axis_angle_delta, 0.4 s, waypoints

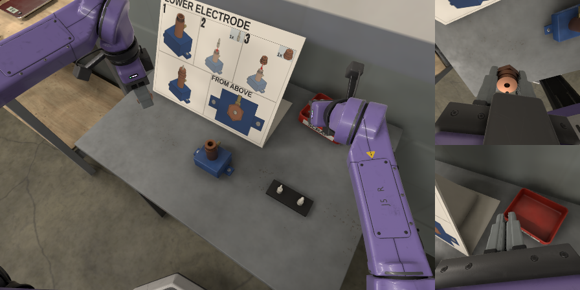R 750 -195 131, 66 33 -67, 44 -90 0, 6. L 567 191 179, 0 0 -100, -61 -80 0, 34. Base. Camera 293 -186 636, 43 29 -86, 46 -89 -7

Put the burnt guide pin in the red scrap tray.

right position: 5.6 -4.3 -4.7; rotation: -0.02 -0.07 -1.00 4.8; gripper: 0.0
left position: 0.0 0.0 0.0; rotation: -0.31 0.94 -0.16 0.1; gripper: 0.0
base: 0.0 0.0 0.0
